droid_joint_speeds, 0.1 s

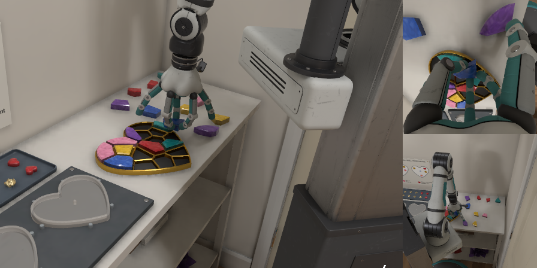R joints -48 41 128 -11 9 -114, 325 283 58, 5 0 -100, -99 13 -5, 28, tips 0 -19 147, 94 -31 143, 13 18 146, -14 19 148, -93 -30 143. Torso joints 789. Base. Camera -563 519 535, 83 -29 -48, -26 -96 12

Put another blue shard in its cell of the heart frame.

[-0.18, -0.03, 0.16, -0.81, -0.17, 0.48, 0.92, 0.000, 0.000, 0.000, 0.000, 0.000, 0.000, 0.000, 0.000, 0.000, 0.000, 0.000, 0.000, 0.000, 0.000, 0.000, 0.000, 0.000, 0.000, 0.00]
